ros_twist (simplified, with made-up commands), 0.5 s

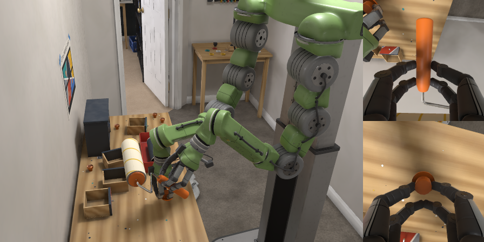R 496 4 57, 1 1 -100, -9 100 1, 23, tips 18 -19 146, 18 19 146, -18 5 141, -18 -5 141. L 519 161 240, 61 -5 -79, 9 100 0, 21, tips 18 18 146, 18 -19 146, -18 -19 146, -18 18 146. Base. Camera 763 1011 938, -28 -83 -48, -95 31 1

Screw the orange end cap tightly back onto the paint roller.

right_twist: {linear: {x: 0.054, y: -0.009, z: 0.182}, angular: {x: 0.73, y: -0.23, z: 0.77}}
right_gripper: {position: 0.008}
right_thumb: {thumb_x: 0.000, thumb_y: 0.000, thumb_z: 0.000}
right_index: {index_x: 0.000, index_y: 0.000, index_z: 0.000}
right_middle: {middle_x: 0.000, middle_y: 0.000, middle_z: 0.000}
right_ring: {ring_x: 0.000, ring_y: 0.000, ring_z: 0.000}
left_twist: {linear: {x: 0.000, y: 0.000, z: 0.000}, angular: {x: 0.00, y: 0.00, z: 0.00}}
left_gripper: {position: 0.006}
left_thumb: {thumb_x: 0.000, thumb_y: 0.000, thumb_z: 0.000}
left_index: {index_x: 0.000, index_y: 0.000, index_z: 0.000}
left_middle: {middle_x: 0.000, middle_y: 0.000, middle_z: 0.000}
left_ring: {ring_x: 0.000, ring_y: 0.000, ring_z: 0.000}
cmd_vel: {linear: {x: 0.000, y: 0.000}, angular: {z: 0.000}}
